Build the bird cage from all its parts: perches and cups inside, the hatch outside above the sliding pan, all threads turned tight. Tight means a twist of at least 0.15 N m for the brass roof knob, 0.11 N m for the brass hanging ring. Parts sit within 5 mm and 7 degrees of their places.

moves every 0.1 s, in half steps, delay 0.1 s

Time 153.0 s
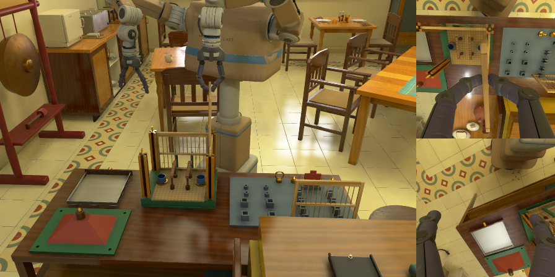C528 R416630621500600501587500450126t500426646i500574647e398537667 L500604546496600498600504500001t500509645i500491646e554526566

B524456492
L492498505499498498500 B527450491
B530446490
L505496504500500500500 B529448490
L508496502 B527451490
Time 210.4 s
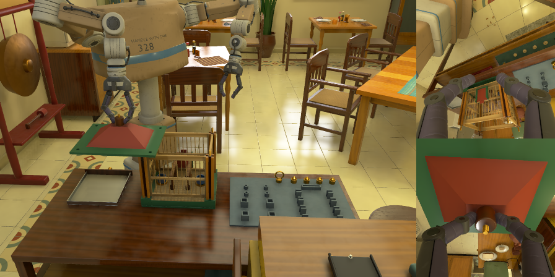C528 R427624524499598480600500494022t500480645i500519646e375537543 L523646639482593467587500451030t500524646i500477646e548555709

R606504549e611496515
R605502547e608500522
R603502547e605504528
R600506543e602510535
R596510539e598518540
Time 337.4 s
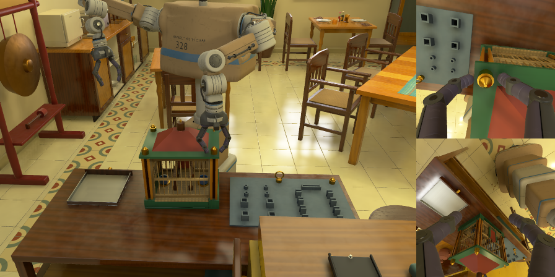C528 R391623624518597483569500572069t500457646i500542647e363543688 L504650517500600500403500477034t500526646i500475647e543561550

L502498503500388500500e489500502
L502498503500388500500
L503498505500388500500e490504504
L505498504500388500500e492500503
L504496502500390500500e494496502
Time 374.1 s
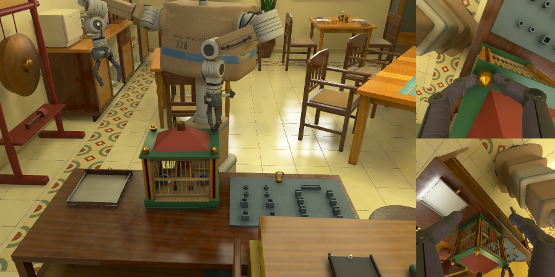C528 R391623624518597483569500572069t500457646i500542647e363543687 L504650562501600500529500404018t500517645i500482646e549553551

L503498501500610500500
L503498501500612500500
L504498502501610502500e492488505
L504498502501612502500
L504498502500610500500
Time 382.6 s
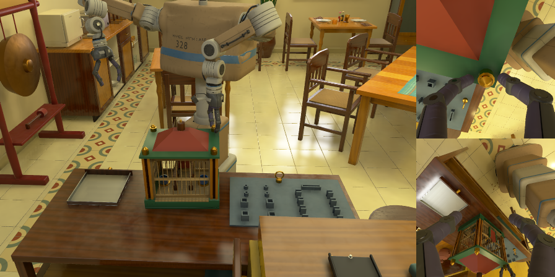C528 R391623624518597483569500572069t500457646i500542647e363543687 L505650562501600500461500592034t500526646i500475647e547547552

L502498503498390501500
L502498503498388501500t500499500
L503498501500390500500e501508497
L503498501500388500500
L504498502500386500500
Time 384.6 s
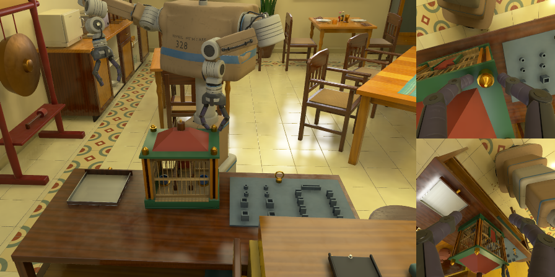C528 R391623624518597483569500572069t500457646i500542647e363543687 L505650562500600500599500484034t500525646i500475647e550556550

L503496501500390500500t500496500i500504500e497492502
L503498501500408500500t500495500i500505500
L502498503500432500500t500495500i500505500
L502498503500460500500t500495500i500505500e496498500
Lt500495500i500505500
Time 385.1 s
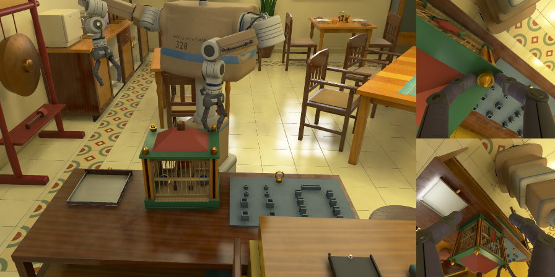C528 R391623624518597483569500572069t500457646i500542647e363543687 L504650562500600501579499561024t500520646i500480647e551557550

Lt500500499i500505500
L503498501t500496498i500505498
Lt500491496i500511495
L504498502500518500500t500483493i500521490
L504498502500540500500t500475489i500532483
L504496502500570500500t500475488i500533482
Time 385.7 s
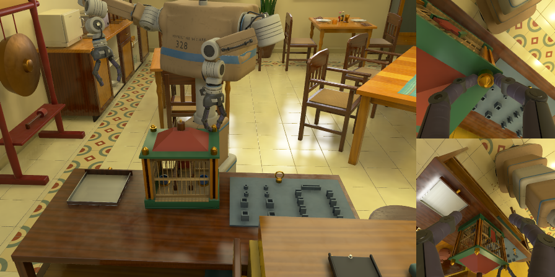C528 R391623624518597483569500572069t500457646i500542647e363543687 L504650562501600501583499556019t500518645i500483646e550556550

L504496502500594500500t500481492i500528487
L503496501500606500500t500486495i500521492
L504496502500610500500t500484493i500524489e497484502
L504496502500608500500t500481492i500528487
L504496502500608500500t500479490i500531484
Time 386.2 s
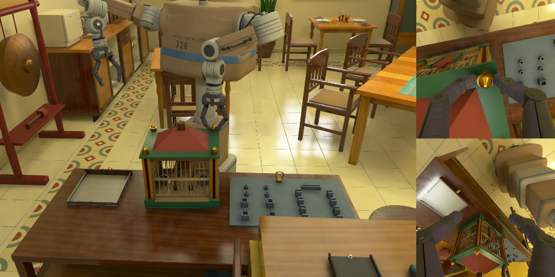C528 R391623624518597483569500572069t500457646i500542647e363543687 L505650562501600500596499470018t500517646i500482646e549554551

L504496502500610500500t500477489i500534482
L503496501500608500500e495486503
L504496500500610500500
L506496501500608500500
L504496500500608500500e495486503
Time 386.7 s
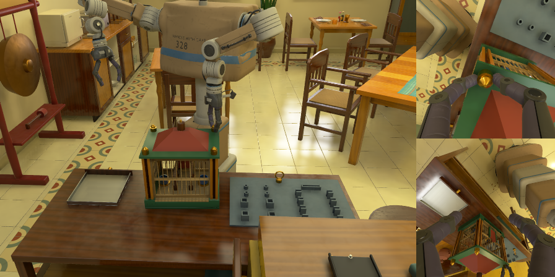C528 R391623624518597483569500572069t500457646i500542647e363543687 L505650562500600500525500403017t500517645i500483646e549551551

L503496501500608500500
L503496501500608500500
L504496500500606500500
L504496500500580500500e493490504
L504496500500552500500
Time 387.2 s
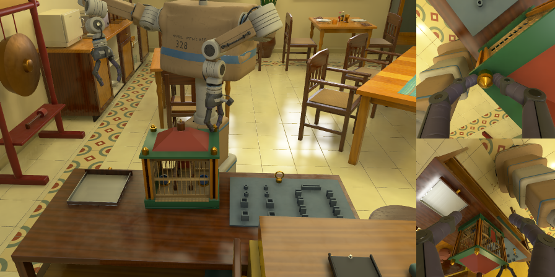C528 R391623624518597483569500572069t500457646i500542647e363543687 L505650562500600500434500425017t500517645i500483646e547549552

L504496500500536500500
L504496500500532500500
L504496500500530500500
L504496500500530500500
L504496500500530500500
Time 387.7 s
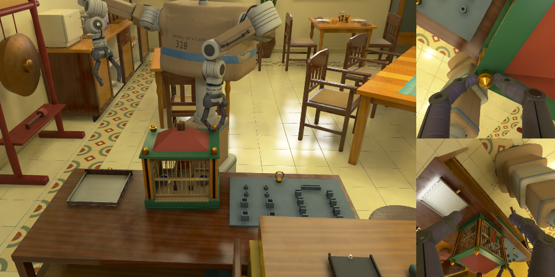C528 R391623624518597483569500572069t500457646i500542647e363543687 L505650562501600500413501451018t500517646i500483646e547547553

L504496500500530500500
L504496500500524500500
L504496500500516500500e505508497
L504496500500512500500
L504496500500510500500
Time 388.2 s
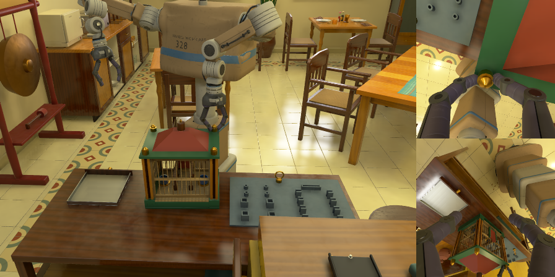C528 R391623624518597483569500572069t500457646i500542647e363543687 L505650562501600500404501471018t500517646i500483646e547547552

L504496500500510500500
L504496500500508500500
L504496500498508501500
L504496500498510501500
L504496500500510500500
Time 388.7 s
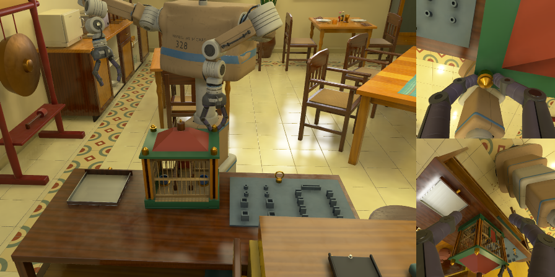C528 R391623624518597483569500572069t500457646i500542647e363543687 L505650562500600500402500480018t500517646i500483646e547548552

L503496501500510500500
L503496501500510500500
L503496501500512500500
L503496501500518500500
L503496501500526500500
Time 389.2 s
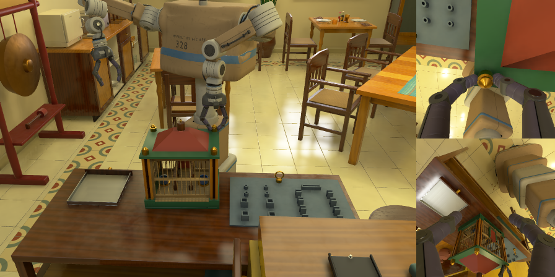C528 R391623624518597483569500572069t500457646i500542647e363543687 L505650562500600500400500490018t500517646i500483646e547548552

L504496500500530500500
L504496500500530500500
L504496502500530500500
L504496502500530500500
L504496502500532500500
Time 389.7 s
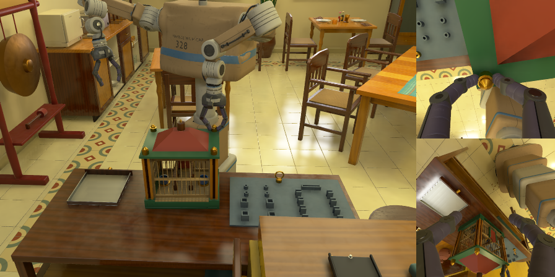C528 R391623624518597483569500572069t500457646i500542647e363543687 L505650561501600500402501517017t500517646i500484646e547547553

L505496504500532500500
L505496504500524500500
L507496503500516500500
L506496501500512500500
L507496503500510500500
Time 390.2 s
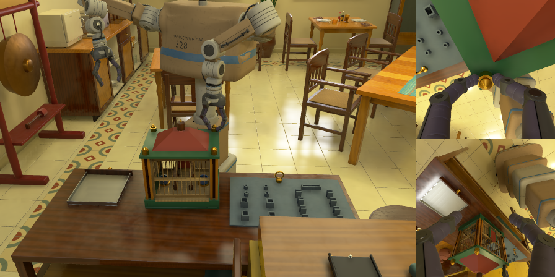C528 R391623624518597483569500572069t500457646i500542647e363543687 L504650561501600500408501538017t500517646i500484646e546547553

L507496503500510500500
L507496503500512500500
L507496503500512500500e505510497
L507496503500510500500
L506496501502510499500
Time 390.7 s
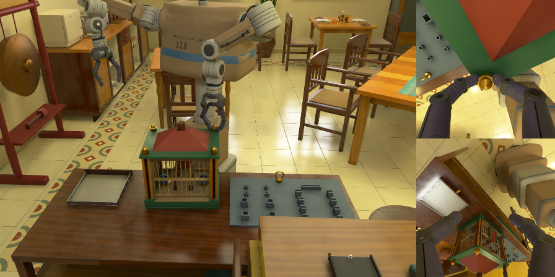C528 R391623624518597483569500572069t500457646i500542647e363543687 L504650562500600499412501547017t500517646i500484646e547547553

L506496501502510499500
L507496503500510500500
L507496503500512500500
L506496501500512500500
L506496501500510500500
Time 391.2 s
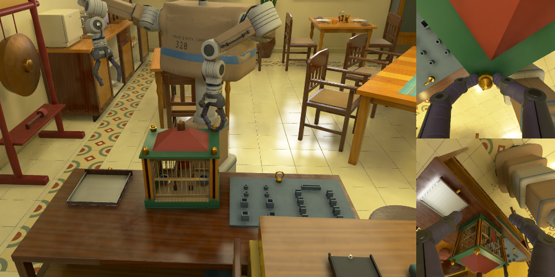C528 R391623624518597483569500572069t500457646i500542647e363543687 L504650562501600500417501555016t500517646i500484646e547547553

L506496501500510500500
L506496501500512500500
L506496501500512500500
L506496501500510500500
L504496500500510500500
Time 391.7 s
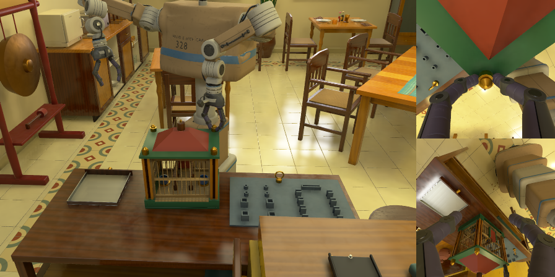C528 R391623624518597483569500572069t500457646i500542647e363543687 L504650562501600500422501563016t500517646i500484646e547547553

L503498501500498500500
hold
hold
hold
hold
L504498502500506500500
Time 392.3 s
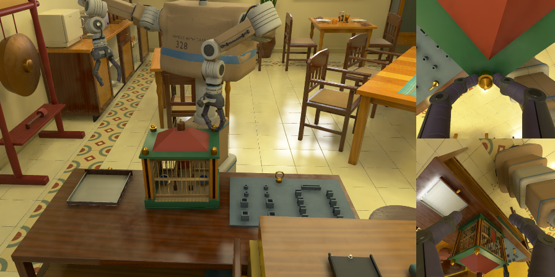C528 R391623624518597483569500572069t500457646i500542647e363543687 L504650562501600500422501562016t500517646i500484646e546547553

L504498502500512500500
L503498501500516500500
L503498501500514500500
L503496501500510500500
hold
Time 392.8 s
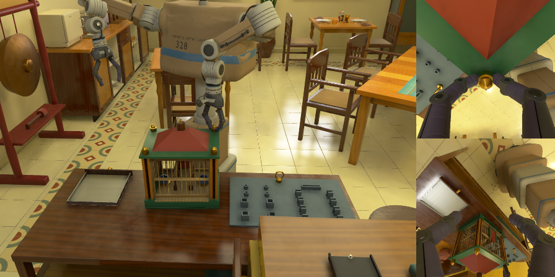C528 R391623624518597483569500572069t500457646i500542647e363543687 L504650562501600500428501570016t500517646i500484646e546547553

hold
Lt500482492i500525488
Lt500494498i500509497
Lt500501500i500499500
Lt500503500i500497500
L504498502t500504500i500495500
Lt500507500i500492500
Li500494500
Lt500503500
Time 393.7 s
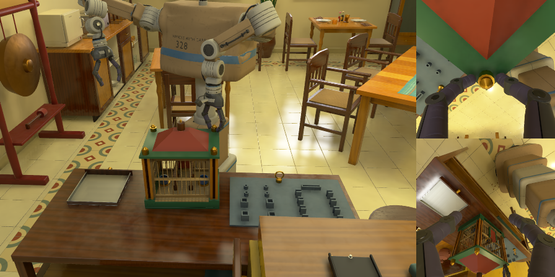C528 R391623624518597483569500572069t500457646i500542647e363543687 L504650562501600500429501571031t500524646i500477646e546547553

hold
hold
L503498501498496501500
L503498501498476501500
L504496502500452500500
L504496502500424500500
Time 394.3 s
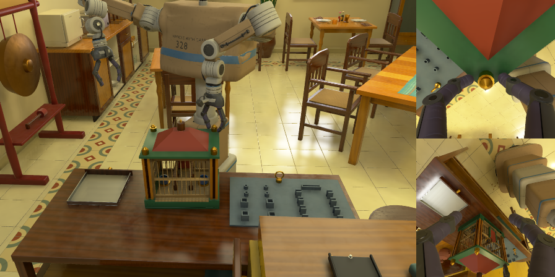C528 R391623624518597483569500572069t500457646i500542647e363543687 L504650562501600500421501562035t500526646i500475646e546547553

L503496501500400500500
L503496501498390501500e505508497
L504494502498390501500
L504494502498390501500
L504496502500390500500
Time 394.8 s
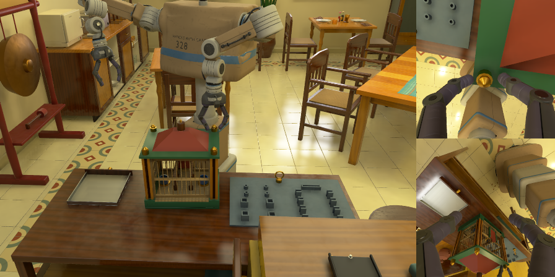C528 R391623624518597483569500572069t500457646i500542647e363543687 L504649562500600500404500472035t500526646i500475646e548550552

L503496501500390500500e499508498
L503496501500392500500
L501496502500410500500
L504496502500436500500
L504496502500464500500
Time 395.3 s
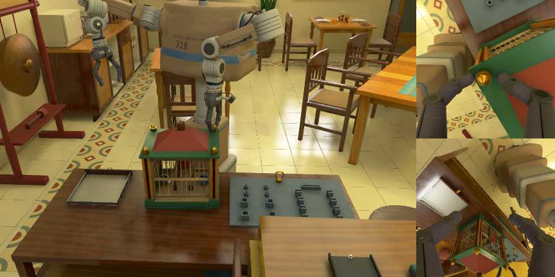C528 R391623624518597483569500572069t500457646i500542647e363543687 L504649562501600500463500407035t500526646i500475646e549552551

hold
hold
hold
L503484501500490500500i500499500
L503470501500480500500
